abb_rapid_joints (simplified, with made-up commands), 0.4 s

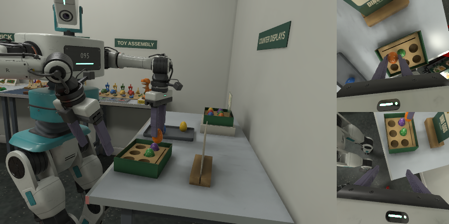R joints 86 75 -87 118 105 -71 -43, 397 -238 921, 5 42 -91, 99 -12 0, 100. L joints 88 16 -88 86 88 -92 64, 475 33 900, -1 1 -100, -10 -99 0, 38. Torso joints 338. Base. Camera 847 -767 1200, -37 90 -24, 92 39 5
T_ROB_R: MoveAbsJ [85.9,74.9,-86.7,117.7,105.5,-71.0,-43.3], v10, fine, tool0;
T_ROB_R: g_MoveTo 99.8;
T_ROB_L: MoveAbsJ [87.7,15.8,-87.5,85.6,87.8,-92.1,63.8], v10, fine, tool0;
T_ROB_L: g_MoveTo 38.1;
Set_torso [338.0];
Set_base [0.0,0.0,0.0];

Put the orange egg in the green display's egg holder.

T_ROB_R: MoveAbsJ [85.9,75.0,-86.7,117.7,105.5,-71.0,-43.4], v10, fine, tool0;
T_ROB_L: MoveAbsJ [86.6,0.1,-87.1,72.0,86.0,-91.6,65.7], v300, fine, tool0;
T_ROB_L: g_MoveTo 34.2;
